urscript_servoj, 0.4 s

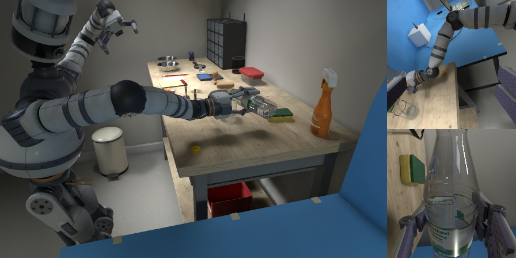R joints 121 22 49 81 -3 48 42, 699 -126 1017, 99 11 0, 1 -4 100, 59. L joints 161 66 80 117 -27 -55 133, 270 81 1220, 20 -88 -44, -90 1 -43, 120. Torso joints 428. Camera 317 -929 1352, 18 87 -45, 98 -22 -3
servoj([2.1062, 0.3769, 0.8533, 1.4167, -0.0596, 0.8345, 0.7396]) # right
rq_move(129) # right
servoj([2.8110, 1.1493, 1.3924, 2.0507, -0.4656, -0.9589, 2.3134]) # left
rq_move(0) # left
set_torso([0.428])

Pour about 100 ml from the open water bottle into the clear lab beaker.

servoj([2.1069, 0.3765, 0.8527, 1.4172, -0.0585, 0.8344, 0.7379]) # right
rq_move(149) # right
